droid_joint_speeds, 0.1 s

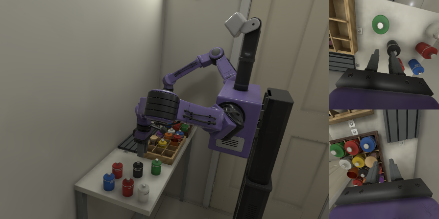R joints 142 41 15 102 -36 -64 129, 501 -339 123, 0 0 -100, 100 3 0, 30. L joints 124 50 45 123 -60 -75 85, 418 197 101, 1 -1 -100, -3 100 -1, 30. Torso joints 727. Base. Camera 38 1038 677, 31 -88 -36, -93 -36 9

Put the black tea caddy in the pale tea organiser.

[-0.01, 0.00, 0.00, -0.01, 0.00, 0.00, 0.00, 0.68, 0.07, 0.17, -0.12, -0.05, 0.05, -0.07, -0.20, 0.68, 0.000, 0.000, 0.000, 0.00]
